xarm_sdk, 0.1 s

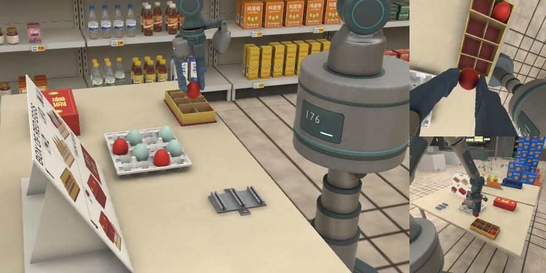R 352 -307 120, -11 5 -99, -92 38 13, 37. Base. Camera 1330 829 673, -60 -67 -43, -76 65 2
arm.set_servo_cartesian([352.3, -307.0, 120.0, 172.8, 0.2, -112.7])
arm.set_gripper_position(352)
base.move(0.0, 0.0, 0.0)

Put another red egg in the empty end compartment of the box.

arm.set_servo_cartesian([313.4, -303.6, 109.0, 172.3, 0.1, -112.7])
arm.set_gripper_position(301)
